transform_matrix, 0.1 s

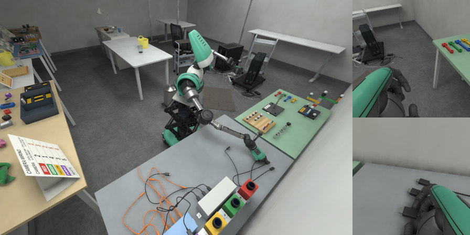R 738 -390 777, 33 37 -87, 75 -66 0, 17, tips 17 24 106, 17 69 108, 6 44 74, -10 40 66, -22 39 60. L 440 470 990, 44 -20 -88, -42 -91 0, 14, tips 17 -27 107, 17 -68 108, 6 -43 74, -10 -40 66, -21 -39 59. Base. Camera 362 -1226 1748, -27 69 -68, 92 39 2
right matrix: 0.572 0.750 0.331 0.738 0.652 -0.662 0.371 -0.390 0.497 0.004 -0.867 0.777; gripper: 0.017; thumb: 0.017 0.024 0.106; index: 0.017 0.069 0.108; middle: 0.006 0.044 0.074; ring: -0.010 0.040 0.066; little: -0.022 0.039 0.060
left matrix: 0.793 -0.421 0.440 0.440 -0.371 -0.907 -0.200 0.470 0.484 -0.005 -0.875 0.990; gripper: 0.014; thumb: 0.017 -0.027 0.107; index: 0.017 -0.068 0.108; middle: 0.006 -0.043 0.074; ring: -0.010 -0.040 0.066; little: -0.021 -0.039 0.059
base: 0.000 0.000 0.000

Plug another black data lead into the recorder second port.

right matrix: 0.573 0.750 0.331 0.738 0.652 -0.662 0.371 -0.390 0.497 0.004 -0.868 0.776; thumb: 0.017 0.025 0.107; middle: 0.006 0.044 0.075; little: -0.021 0.039 0.060
left gripper: 0.013
